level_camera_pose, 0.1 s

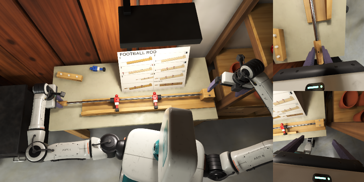R 437 913 327, 0 100 0, 98 0 -19, 128. L -472 1150 334, 0 100 0, 7 0 -100, 29. Base. Camera 1216, 0 94 34, 100 0 0
R609728332500600500598500481128 L382788333500600500507500400029 B500500500

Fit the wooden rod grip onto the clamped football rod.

L383788333501600500508500400017
